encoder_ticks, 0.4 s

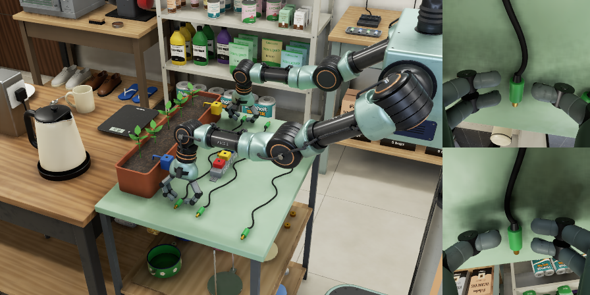R joints 48 4 38 -8 -79 -2, 667 -326 830, 11 -19 -98, 99 1 11, 29, tips 0 -24 129, 12 22 131, -12 22 131. L joints 47 -7 38 -17 -81 9, 660 209 829, 10 20 -97, -99 -2 -10, 30, tips 0 24 129, 12 -23 130, -12 -23 130. Torso joints 761. Base. Camera 32 1254 1827, 35 -76 -55, -91 -41 -2
2589,2097,2477,1959,1154,2024,29,0,-24,129,12,22,131,-12,22,131,2581,1964,2486,1851,1127,2150,30,0,24,129,12,-23,130,-12,-23,130,761,0,0,2048

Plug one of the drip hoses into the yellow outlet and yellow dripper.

2629,2096,2371,1947,1219,2033,18,0,-20,129,12,16,131,-12,16,131,2613,1970,2396,1856,1183,2164,20,0,20,129,12,-16,130,-12,-16,130,761,0,0,2048
